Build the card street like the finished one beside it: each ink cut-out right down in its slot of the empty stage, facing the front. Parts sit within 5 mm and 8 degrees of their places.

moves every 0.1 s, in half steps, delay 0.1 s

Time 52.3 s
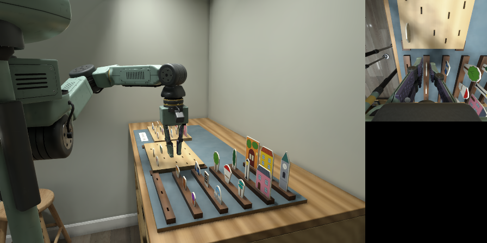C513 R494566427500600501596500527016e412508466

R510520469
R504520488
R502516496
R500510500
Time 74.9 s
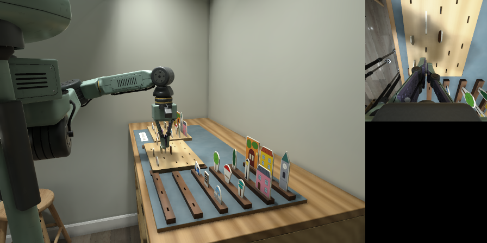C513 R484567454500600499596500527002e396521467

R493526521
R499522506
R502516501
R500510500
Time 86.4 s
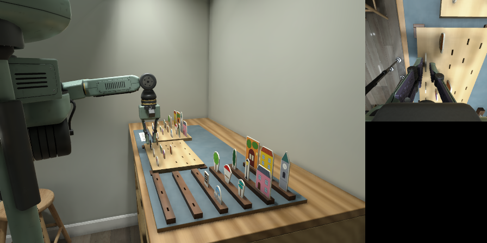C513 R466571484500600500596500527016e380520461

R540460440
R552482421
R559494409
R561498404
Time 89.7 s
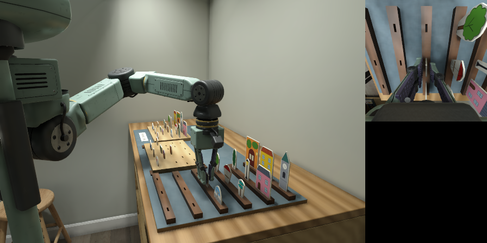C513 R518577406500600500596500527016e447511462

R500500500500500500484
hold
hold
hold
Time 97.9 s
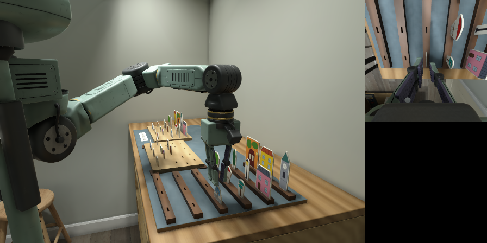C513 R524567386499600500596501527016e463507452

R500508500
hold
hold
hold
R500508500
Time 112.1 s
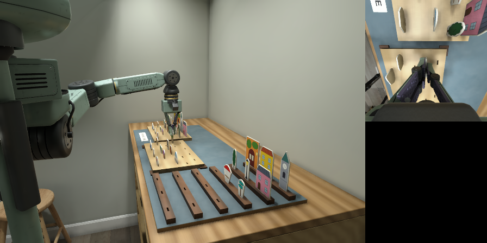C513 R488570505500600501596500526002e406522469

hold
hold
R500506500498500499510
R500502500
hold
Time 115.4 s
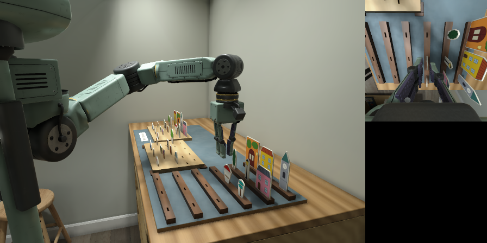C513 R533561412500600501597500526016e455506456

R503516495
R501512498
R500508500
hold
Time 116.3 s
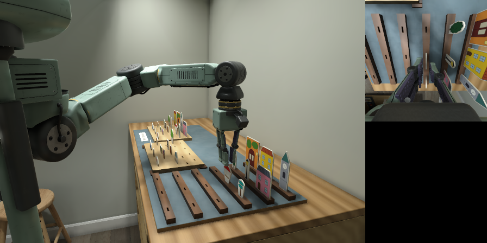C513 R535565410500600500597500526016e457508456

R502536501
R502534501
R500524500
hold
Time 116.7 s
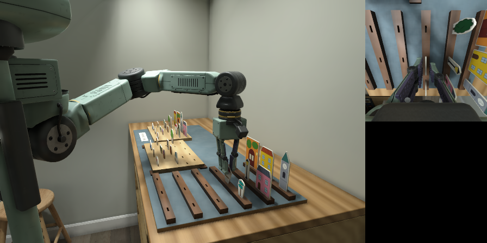C513 R535572410500600500597500526016e458512457

R499504502
hold
R500500500500500500484
hold
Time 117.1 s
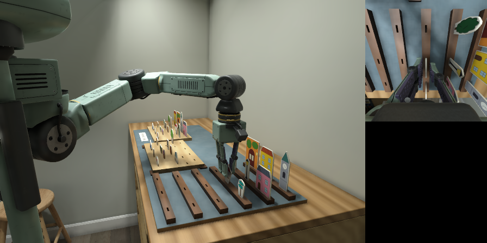C513 R535574410500600500597500526016e457512458

hold
hold
hold
hold
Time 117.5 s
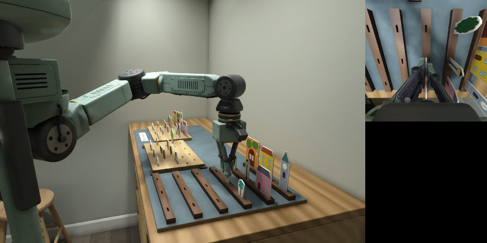C513 R535574410500600500597500526002e457512458

hold
hold
R500494500
R500482500
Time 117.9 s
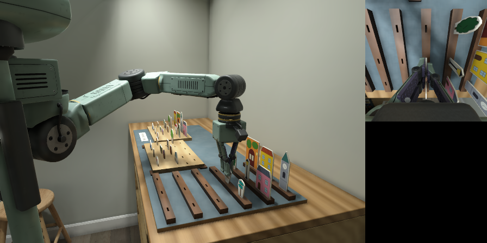C513 R535574410500600500597500526002e457512458

R496470507
R487462520
R472466544
R454476568
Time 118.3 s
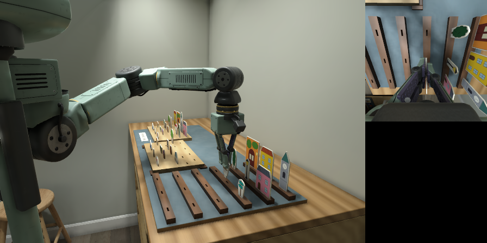C513 R533567413501600500597499526002e455510458

R443486585
R440492590499500502500
R439494592
R438494594
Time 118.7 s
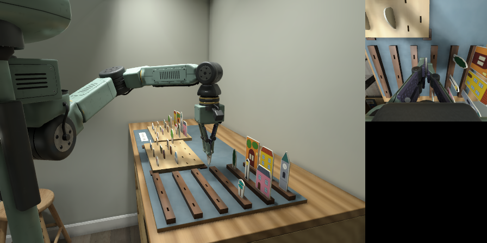C513 R521564431501600500597500526002e439510464

R437494595
R437494595
R442498589
R451504578
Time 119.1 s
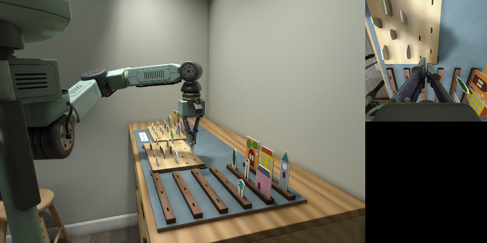C513 R507563451500600499597500526002e421512467

R461514559
R477522533
R490526515
R498522504
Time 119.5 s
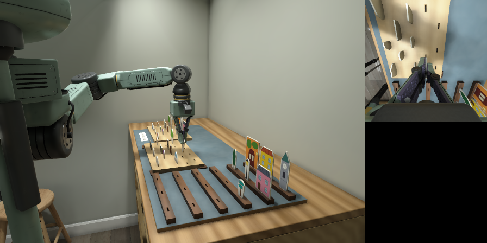C513 R501566461500600499597500526002e411515468

R500514500
R501508498
R500506500
hold
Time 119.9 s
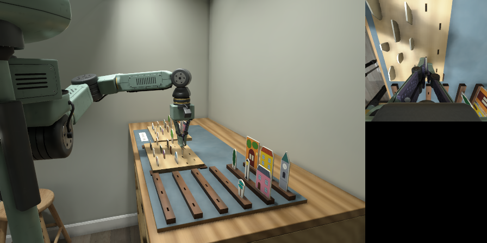C513 R500569461500600500597500526002e411516468

R500502500
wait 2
R500504500
R500506500
R500510500
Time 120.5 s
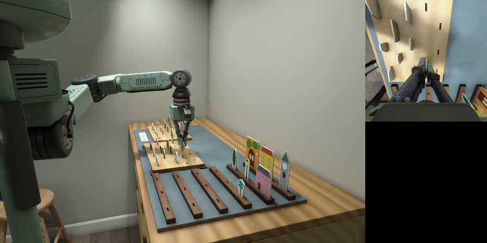C513 R500570461500600500597500526002e411517468

R500512500
R500514500
R500516500
R500516500
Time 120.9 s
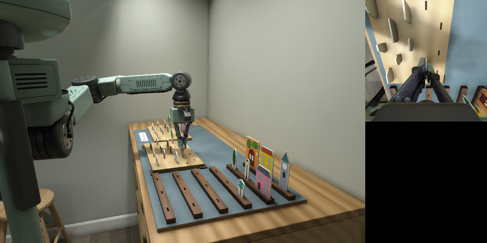C513 R500572461500600500597500526002e410518468

R500514500
hold
hold
R500506500500500500510
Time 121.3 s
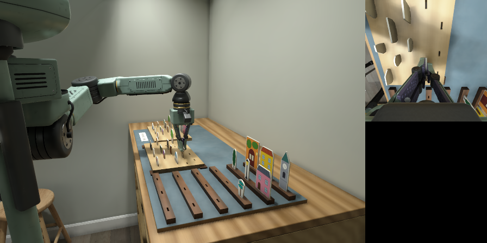C513 R500573461500600500597500526002e410519468

R500502500
hold
hold
hold
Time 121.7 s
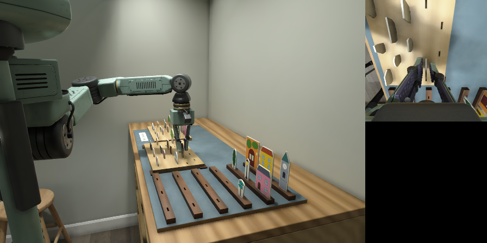C513 R500574461500600500597500526016e410519468

R502496501
R500484500
R501468498
R503446495
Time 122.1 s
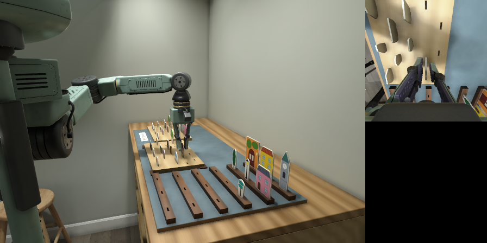C513 R500572461500600500597500526016e410518468

R508430486
R519438465
R530458446
R543482425
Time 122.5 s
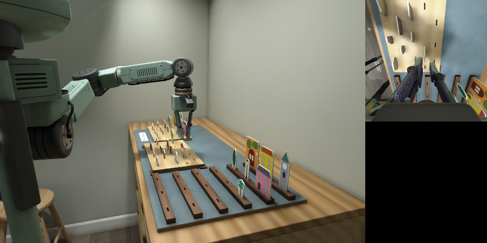C513 R503559456500600500597500526016e413512467

R551498410
R554506400
R554508400
R554508400
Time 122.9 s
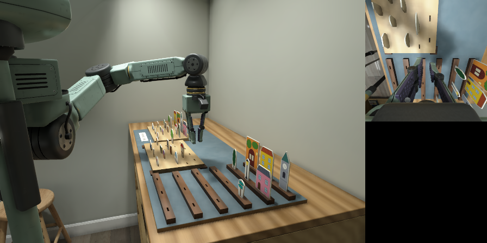C513 R514558437500600500597500526016e426508465

R557506399
R557506399
R555506398
R553506402
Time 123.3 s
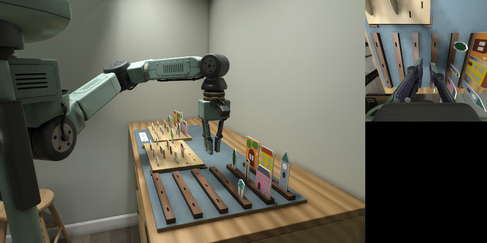C513 R526559416500600500597500526016e445505460

R553506402
R549510410
R543514421
R530518448
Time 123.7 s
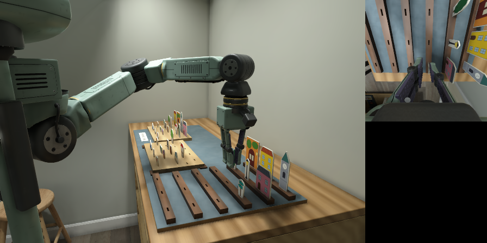C513 R537561396500600500597500526016e463504451

R518522467
R508522486
R503516495
R500510500
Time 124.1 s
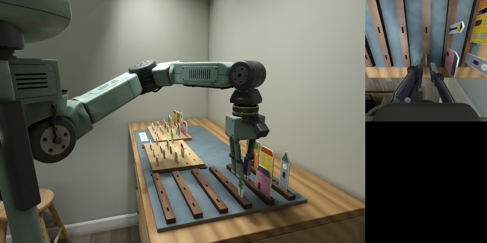C513 R540566390500600500597500526016e470505447

R500508500
hold
hold
hold
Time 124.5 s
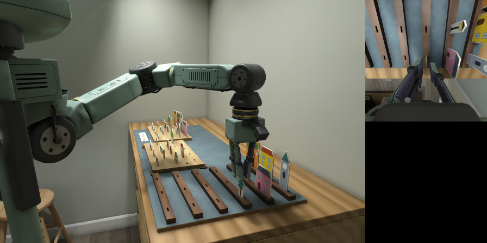C513 R540567390500600500597500526016e470506447

R499508502
R499518502
R500530500
R500536500
R500534500
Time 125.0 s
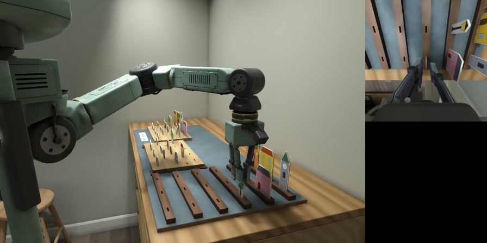C513 R540570390500600500597500526016e470508448

R500522500
R500510500
R500504500
hold
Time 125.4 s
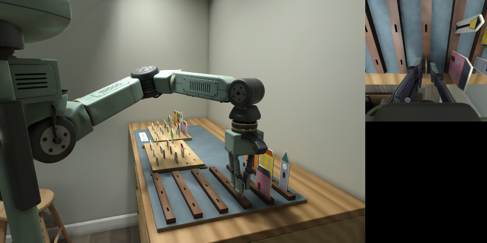C513 R540575390500600500597500526016e471510448

R500500500500500500484
hold
hold
hold
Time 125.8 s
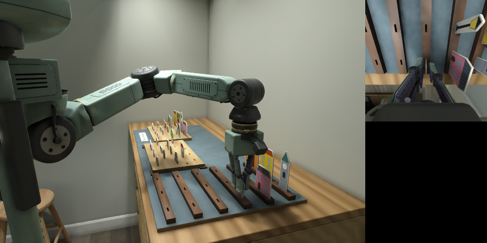C513 R540576390500600500597500526008e471510448

hold
hold
hold
hold
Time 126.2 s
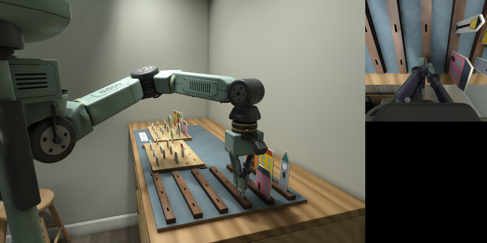C513 R540576390500600500597500526002e471510448

R500494500
R500482500
R497464505
R493450512
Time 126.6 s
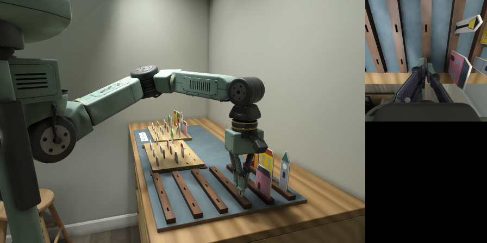C513 R540574390500600500597500526002e471509448

R483446532
R469454556
R458468577
R451482590
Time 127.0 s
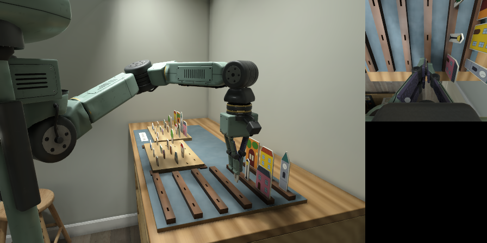C513 R536564397501600500597499526002e464505451

R448488597
R448488597
R448488597
R448488597
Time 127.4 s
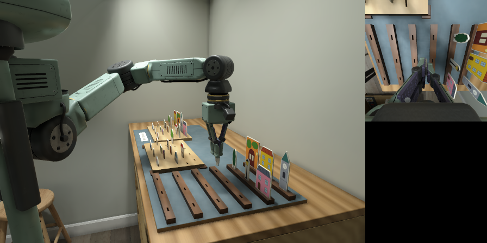C513 R526560416501600500597499526002e446505460

R447488598
R447488598
R447488598
R448488595
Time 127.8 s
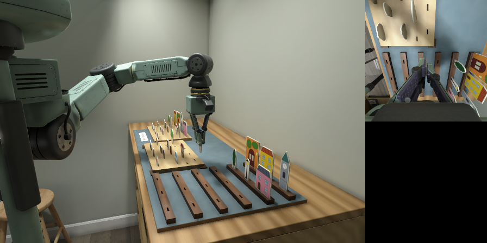C513 R514558437501600500597499526002e428507465

R448488597
R448488597
R446488596
R448488597
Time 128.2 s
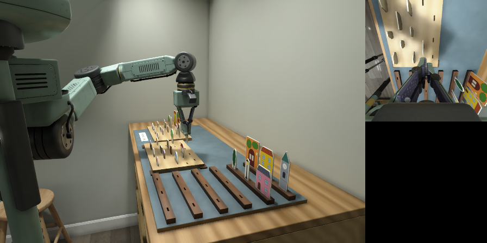C513 R503555457501600500597500526002e414510466

R447488598
R447488598
R447490594
R452496588
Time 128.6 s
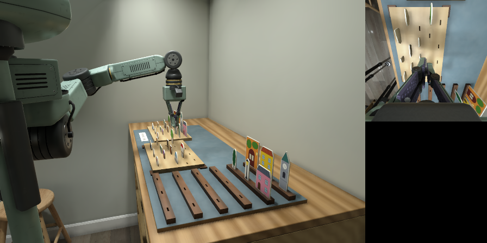C513 R491552478500600499597500526002e404512466

R460512574
R469536556
R482556533
R491568516
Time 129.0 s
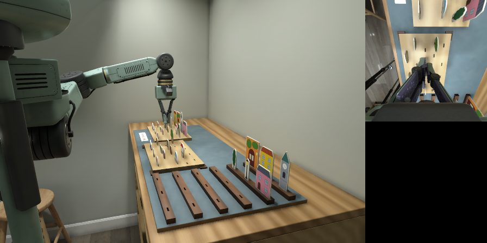C513 R483555494500600500597500526002e399514466

R498564504
R502546501
R501532498
R500522500
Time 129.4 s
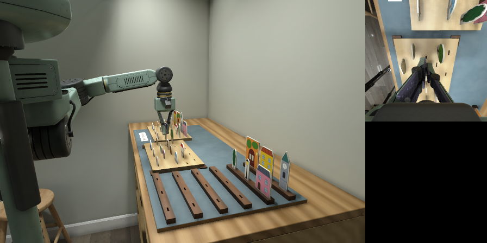C513 R482568496500600500597500526002e397521467

R500514500
R500508500
R501506498
R500504500
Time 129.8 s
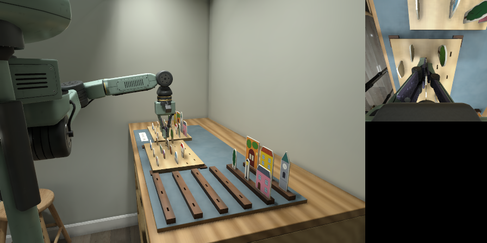C513 R482571496500600500597500526002e397522467

R500502500
hold
hold
R500502500
R500506500
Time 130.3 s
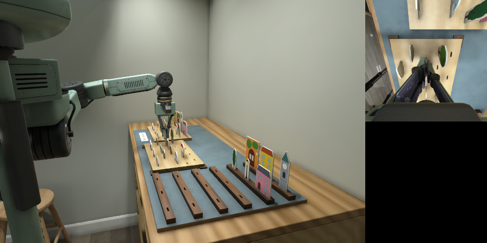C513 R482571496500600500597500526002e397523467

R500510500
R500512500
R500514500
R500516500
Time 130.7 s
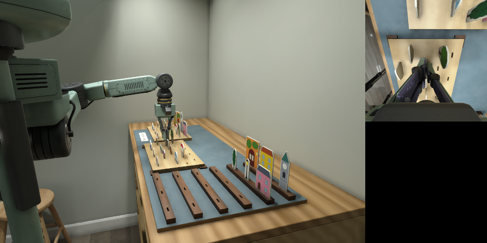C513 R482574496500600500597500526002e396524467

R501516498
R501514498
R500510500
hold
hold
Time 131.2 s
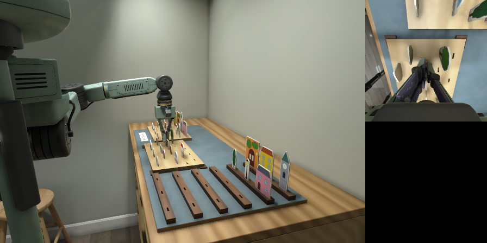C513 R482575496500600500597500526002e396525467

R500506500499500502510
R501502498
hold
hold
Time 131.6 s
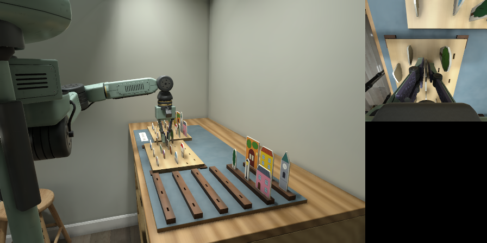C513 R482576495500600500597500526015e397525467

hold
R499498502
R499484502
R500468500
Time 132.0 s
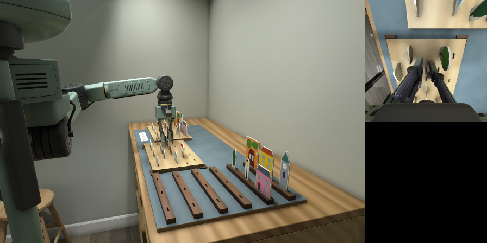C513 R482575495500600500597500526016e397524467

R504444497
R507426492
R519428481
R534444466
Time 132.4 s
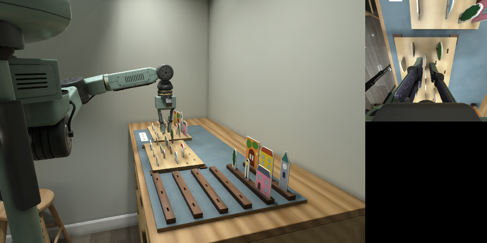C513 R483562494500600500597500526016e398519467

R554468450
R569484435
R579494425
R581498421
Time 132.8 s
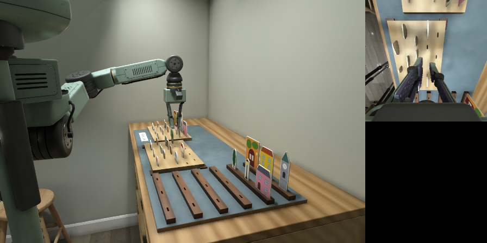C513 R493556485500600500597500526016e406514467

R581500421
R579498425
R580498423
R580498423
